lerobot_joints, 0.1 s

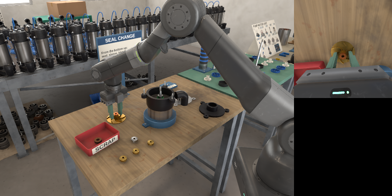R joints 17 59 58 0 63 20, 653 -253 24, 0 1 -100, -60 -80 -1, 36. Torso joints 376. Camera 400 492 534, 13 -86 -49, -99 -15 -1
{"j1.pos": 17.4, "j2.pos": 59.2, "j3.pos": 58.2, "j4.pos": 0.4, "j5.pos": 62.5, "j6.pos": 19.7, "grip.pos": 33, "t1.pos": 375.8}

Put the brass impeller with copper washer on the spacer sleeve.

{"j1.pos": 17.3, "j2.pos": 59.1, "j3.pos": 58.5, "j4.pos": -0.1, "j5.pos": 62.2, "j6.pos": 20.0, "grip.pos": 0, "t1.pos": 375.8}
